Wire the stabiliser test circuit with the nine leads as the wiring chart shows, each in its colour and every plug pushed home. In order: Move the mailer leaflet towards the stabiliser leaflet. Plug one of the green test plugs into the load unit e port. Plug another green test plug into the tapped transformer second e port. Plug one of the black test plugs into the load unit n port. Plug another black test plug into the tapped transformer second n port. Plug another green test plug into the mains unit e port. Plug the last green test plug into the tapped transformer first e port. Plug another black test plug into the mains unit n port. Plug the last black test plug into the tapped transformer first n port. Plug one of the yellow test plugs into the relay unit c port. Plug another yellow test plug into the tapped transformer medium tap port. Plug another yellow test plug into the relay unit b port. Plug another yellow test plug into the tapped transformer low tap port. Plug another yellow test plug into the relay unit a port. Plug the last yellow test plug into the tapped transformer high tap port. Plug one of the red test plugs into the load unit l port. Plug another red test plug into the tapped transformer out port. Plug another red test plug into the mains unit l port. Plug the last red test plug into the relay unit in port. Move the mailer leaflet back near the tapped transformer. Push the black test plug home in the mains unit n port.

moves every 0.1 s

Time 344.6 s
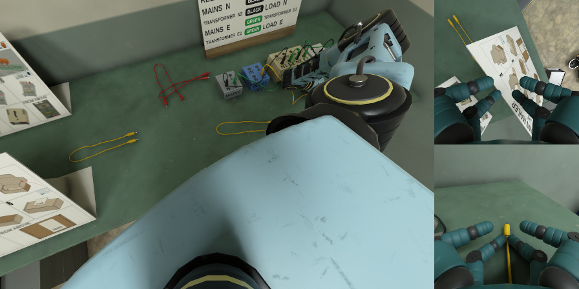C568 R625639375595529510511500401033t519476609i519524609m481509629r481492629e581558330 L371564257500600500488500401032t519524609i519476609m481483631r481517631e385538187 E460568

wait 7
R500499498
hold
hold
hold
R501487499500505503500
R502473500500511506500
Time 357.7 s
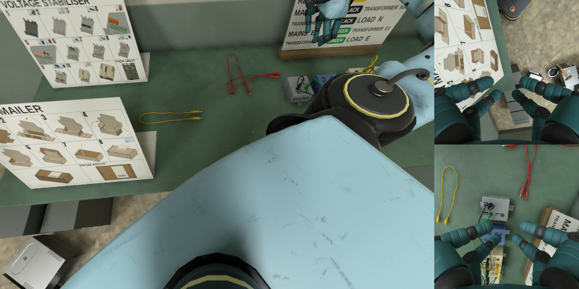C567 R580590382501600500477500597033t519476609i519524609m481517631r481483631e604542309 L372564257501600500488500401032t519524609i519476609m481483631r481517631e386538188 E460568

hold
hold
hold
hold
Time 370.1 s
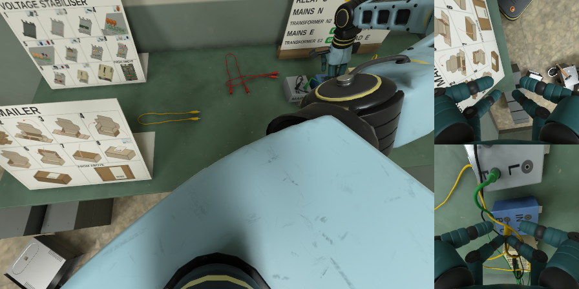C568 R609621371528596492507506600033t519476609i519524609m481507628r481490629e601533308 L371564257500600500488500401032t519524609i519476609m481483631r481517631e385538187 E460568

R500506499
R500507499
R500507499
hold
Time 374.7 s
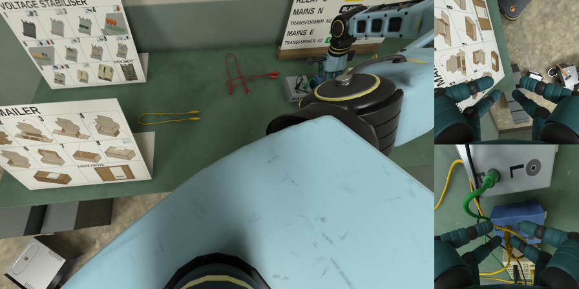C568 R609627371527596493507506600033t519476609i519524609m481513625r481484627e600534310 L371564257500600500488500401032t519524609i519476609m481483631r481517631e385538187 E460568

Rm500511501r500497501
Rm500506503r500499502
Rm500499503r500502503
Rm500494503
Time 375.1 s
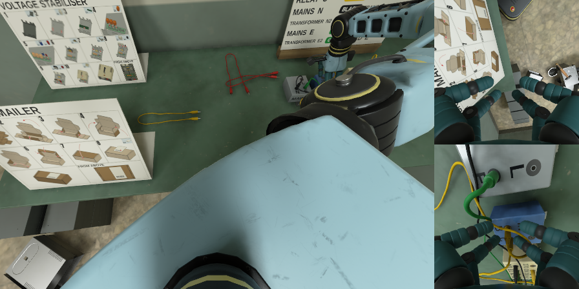C568 R609627371527596493507506600033t519476609i519524609m481518627r481482629e600534310 L371564257500600500488500401032t519524609i519476609m481483631r481517631e385538187 E460568

Rm500495502r500502502
Rm500499503r500501502
Rm500502503
Rm500503503
Rm500502502
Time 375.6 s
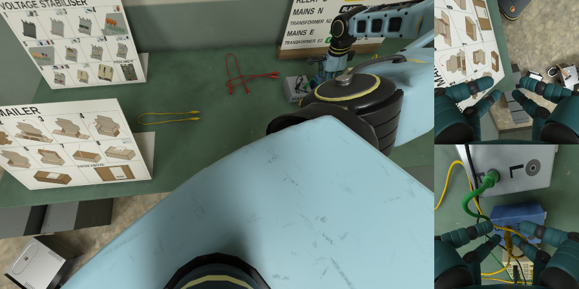C568 R609627371527596493507506600033t519476609i519524609m481516630r481483631e600534310 L371564257500600500488500401032t519524609i519476609m481483631r481517631e385538187 E460568

hold
R500497499
R498481498500497500500
R493463497500494501500
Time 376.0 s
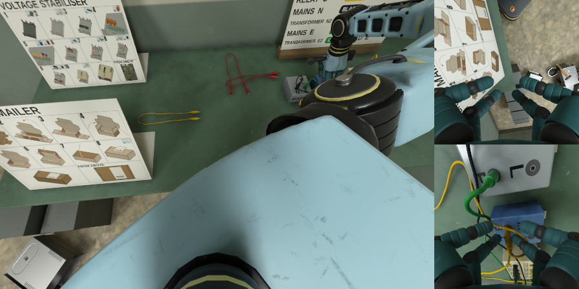C568 R609626371527596493506506600033t519476609i519524609m481516631r481483631e600534309 L371564257500600500488500401032t519524609i519476609m481483631r481517631e385538187 E460568

R481447496501488502500
R467440495501482503500e508482474
R451444494500476504500
R439452494500472505500
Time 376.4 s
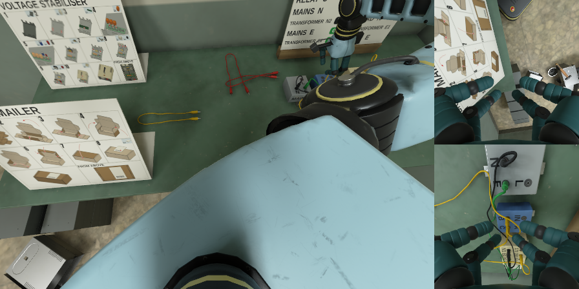C568 R600609370525597498489505599033t519476609i519524609m481517631r481483631e603528301 L371564257500600500488500401032t519524609i519476609m481483631r481517631e385538187 E460568

R431459494499470505500
R428464494499469506500
R428465493498468506500
R428465493498468506500
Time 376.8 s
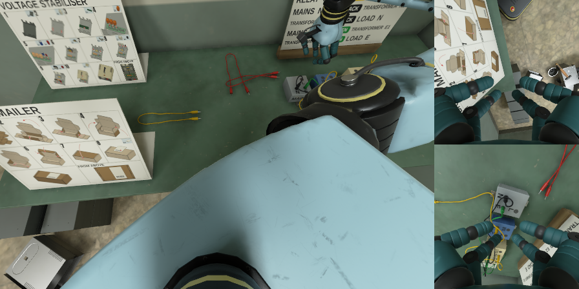C568 R579597368519598505457504590033t519476609i519524609m481517631r481483631e603526300 L371564257500600500488500401032t519524609i519476609m481483631r481517631e385538187 E460568

R428465493497467506500
R428465494497467506500
R429465494496467505500
R429464495496468505500
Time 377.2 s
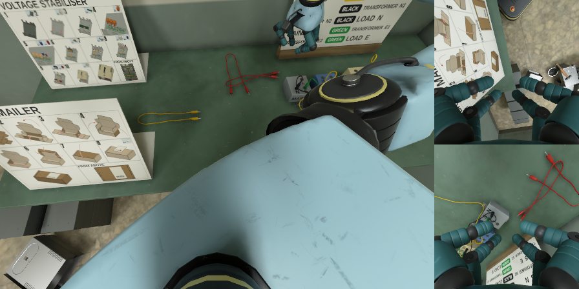C568 R556586367511599507428503570033t519476609i519524609m481517631r481483631e601530306 L371564257500600500488500401032t519524609i519476609m481483631r481517631e385538187 E460568

R429465495496468505500
R429466496496469505500
R428468496496470504500
R427470497495471504500e444541559
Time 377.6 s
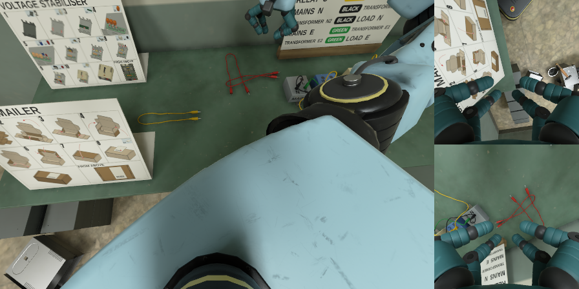C568 R533576365505600506409502542033t519476609i519524609m481517631r481483631e593540321 L371564257500600500488500401032t519524609i519476609m481483631r481517631e385538187 E460568

R425473497495473503500e437525553 Le501499500
R423476497496475502500e434506545 Le500499501
R424478497497477501500e435491537 Le500499501
R430480497498481501500e440485528
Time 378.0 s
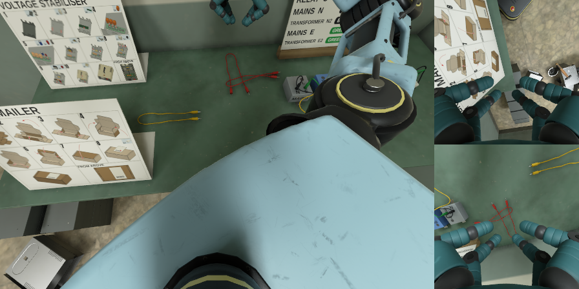C568 R510568365501600501401501515033t519476609i519524609m481517631r481483631e573545336 L371564256500600500488500401032t519524609i519476609m481483631r481517631e385537187 E460568

R450486497499487501500e456488518
R471492498e475493509
hold
hold
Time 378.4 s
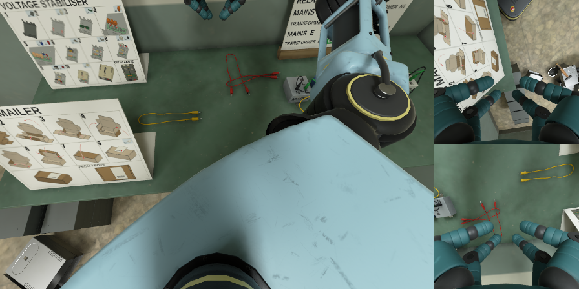C568 R498565364501600500400501504033t519476609i519524609m481517631r481483631e563543340 L371564256500600500488500401032t519524609i519476609m481483631r481517631e386537186 E460568

hold
hold
hold
B499496496
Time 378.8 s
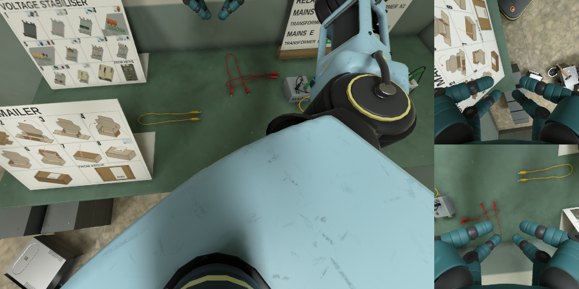C568 R497565364500600500400500504033t519476609i519524609m481517631r481483631e562543340 L371564256500600500488500401032t519524609i519476609m481483631r481517631e385537186 E460568

B498489489
B497481480
R506501502 B496474472
B494466464
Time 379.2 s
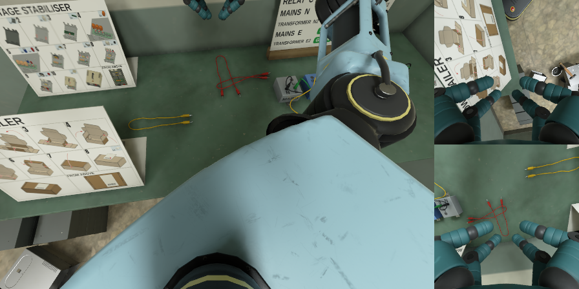C567 R498565365501600500400501504033t519476609i519524609m481517631r481483631e564543341 L372565257501600500488500401032t519524609i519476609m481483631r481517631e387537188 E460568

B492460457
B491454451
B490448445
B489444440
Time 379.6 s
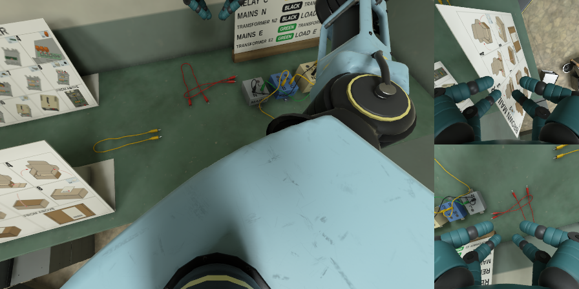C567 R498565364501600500400501504033t519476609i519524609m481517631r481483631e564543341 L371565256501600500488500401032t519524609i519476609m481483631r481517631e386537187 E460568

B487440436
B487437433
B486435431
B486434429
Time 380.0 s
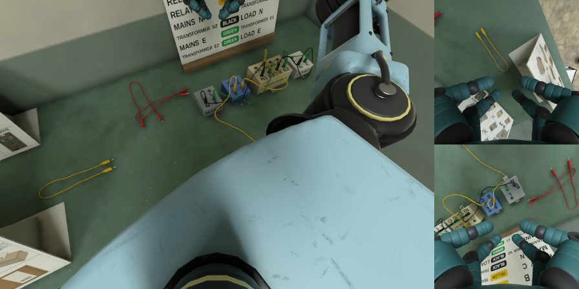C568 R497565364500600500400500504033t519476609i519524609m481517631r481483631e563543340 L371564256501600500488500401032t519524609i519476609m481483631r481517631e386537186 E460568

B486433429
B486434430
B486436431
B487439434
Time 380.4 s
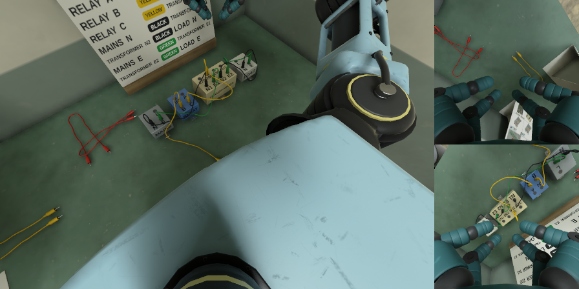C568 R497565364500600500400500504033t519476609i519524609m481517631r481483631e563542340 L371564256500600500488500401032t519524609i519476609m481483631r481517631e385537186 E460568

B488442438
B489446442
B490451447
B491456454
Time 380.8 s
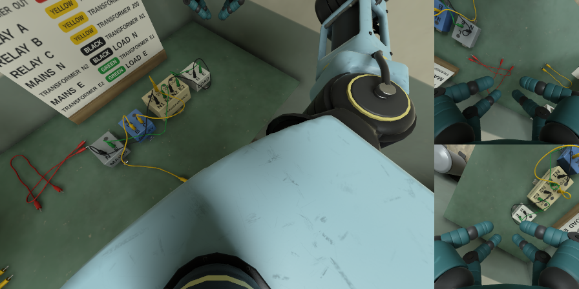C568 R497566364500600500400500504033t519476609i519524609m481517631r481483631e562543340 L371564256500600500488500401032t519524609i519476609m481483631r481517631e385537186 E460568

B493463461
B495470468
B496477476
B497485484
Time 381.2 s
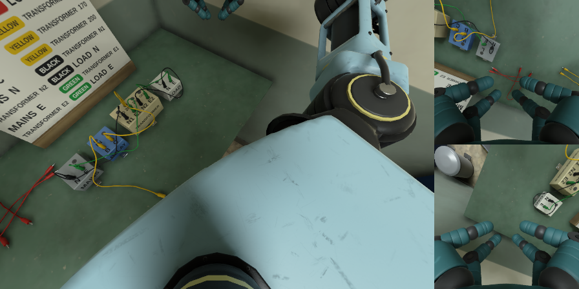C568 R497565364500600500400500504033t519476609i519524609m481517631r481483631e561543340 L371564256500600500488500401032t519524609i519476609m481483631r481517631e384537186 E460568

B499493492
hold
hold
hold
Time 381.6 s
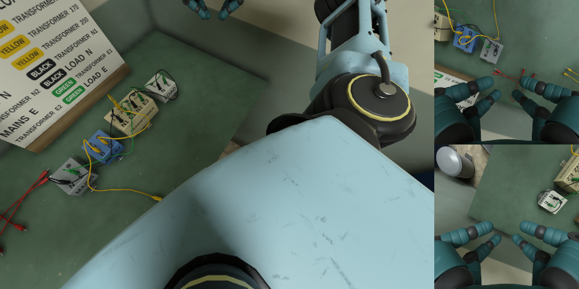C568 R497565364500600500400500504033t519476609i519524609m481517631r481483631e562543340 L371564256500600500488500401032t519524609i519476609m481483631r481517631e385537186 E460568

hold
hold
L521506499500501500500
L540515499500503500500
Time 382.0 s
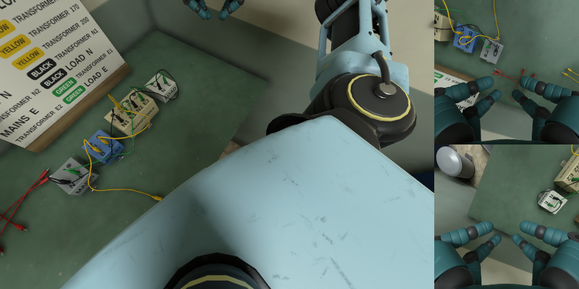C568 R497565364500600500400500504033t519476609i519524609m481517631r481483631e562543340 L372565256500600500488500401032t519524609i519476609m481483631r481517631e385537186 E460568

L559526498500504500500
L569534498500505500500
L573544498500505500500
L572552498500506499500
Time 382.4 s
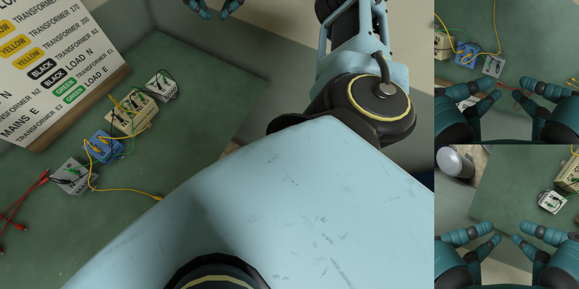C568 R497565364500600500400500504033t519476609i519524609m481517631r481483631e562543341 L391574257499600500483500401032t519524609i519476609m481483631r481517631e386540184 E460568

L569558498500506499500
L565562498500506498500e498515512
L564564499500506498500
L563565499501506498500
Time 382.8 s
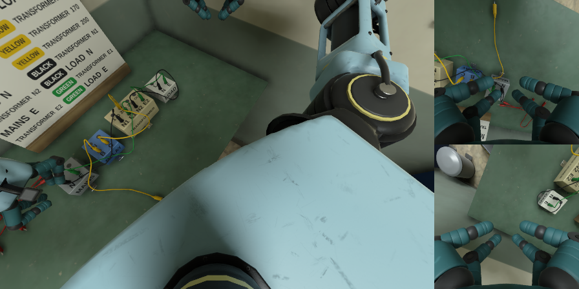C568 R497565364500600500400500504033t519476609i519524609m481517631r481483631e562543341 L412594257499600499477499403032t519524609i519476609m481483631r481517631e385545186 E460568

L564564499501505499500
L565563499501505499500
L567561499501504499500
L567558499501504499500e508536550
